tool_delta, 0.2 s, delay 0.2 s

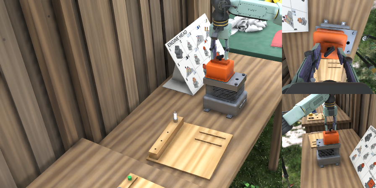R 268 815 1466, 0 100 0, 88 0 -48, 44. Base. Camera 1088, -6 56 83, 99 11 0

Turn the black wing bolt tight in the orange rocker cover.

R500500500500500394500
